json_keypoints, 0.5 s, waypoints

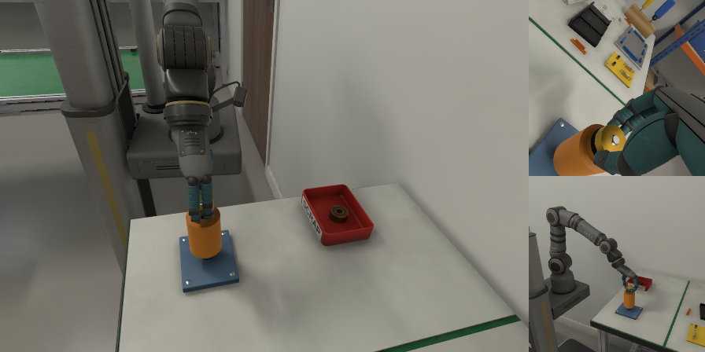R 91 -426 134, 1 1 -100, 0 -100 -1, 26, tips 12 21 104, 17 59 105, 3 59 105. Camera 116 -794 467, 14 78 -61, 99 -14 4
{"arm": {"points": [89.9, -427.7, 253.9, 90.7, -403.4, 134.1, 90.8, -449.1, 133.6], "thumb": [12.1, 20.8, 104.0], "index": [17.4, 59.0, 105.4], "middle": [2.7, 59.3, 104.9]}}

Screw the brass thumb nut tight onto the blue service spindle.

{"arm": {"points": [90.1, -428.9, 254.3, 101.1, -418.3, 134.3, 77.7, -438.4, 134.4], "thumb": [15.1, 46.3, 94.4], "index": [16.6, 40.7, 99.9], "middle": [3.5, 50.9, 102.4]}}
